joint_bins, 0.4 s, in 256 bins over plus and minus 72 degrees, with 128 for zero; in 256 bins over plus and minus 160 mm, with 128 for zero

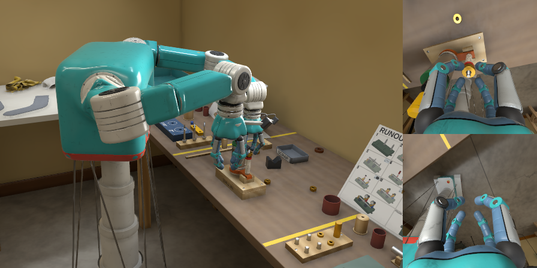R joints 61 95 -46 122 -75 93 3, 352 -389 321, 0 1 -100, -74 -67 -1, 28, tips 0 -21 123, 21 0 123, 0 21 123, -21 0 123. L joints 81 23 -76 79 -96 84 38, 471 30 166, 1 0 -100, 83 -56 0, 32, tips 0 23 123, 22 0 123, 0 -22 123, -23 0 123. Torso joints 536. Base. Camera 257 -1311 771, 3 93 -38, 100 -2 3

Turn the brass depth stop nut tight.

128 128 128 128 128 128 128 58 128 128 128 128 128 128 128 128 128 128 128 128 125 127 131 127 126 130 210 63 128 128 128 128 128 128 128 128 128 128 128 128 128 128 128 128
